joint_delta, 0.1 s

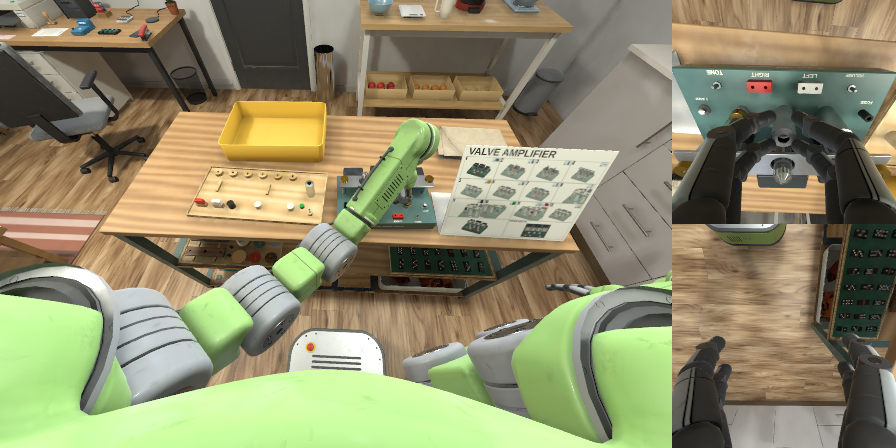R joints 71 -13 73 56 112 157 39, 217 -594 868, 0 0 -100, 100 3 0, 126, tips 18 -74 147, 18 74 147, -18 74 147, -18 -74 147. L joints -39 40 18 59 118 142 73, 557 -154 906, 17 1 -99, -4 100 0, 16, tips 19 15 147, 18 -17 147, -18 -17 147, -18 17 147. Torso joints 647. Base. Camera 101 0 1478, 52 2 -86, 4 -100 0

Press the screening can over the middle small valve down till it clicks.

R499501499500500500501500i500500500m500500500r500500500 L500500486503516479517493t500497500i500505500m500505500r500495500
